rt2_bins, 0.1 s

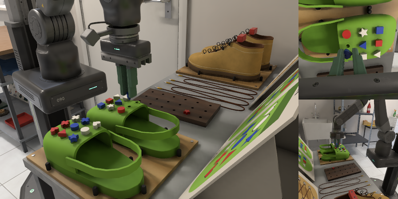R 505 -36 124, 0 0 -100, -99 -15 0, 15. Camera 926 -365 365, -65 61 -45, 70 72 -4

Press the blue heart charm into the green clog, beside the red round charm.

0 128 127 122 128 128 128 254
